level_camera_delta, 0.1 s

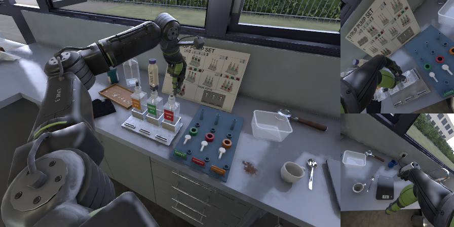R 491 208 208, 0 100 0, 74 0 67, 96, tips 15 -12 123, 21 106 124, 4 106 125, -13 107 122, -28 104 102. L 23 351 574, -14 96 -25, -45 -29 -85, 2, tips 16 -38 124, 24 -57 125, 7 -54 125, -10 -43 56, -22 -42 51. Base. Head 48 41. Camera 579, 0 66 75, 100 0 0

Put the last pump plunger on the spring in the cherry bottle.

R500500500500500500500 L494501501501500500498t500489497i498506498m500505498r500500500l501500500 B500500500
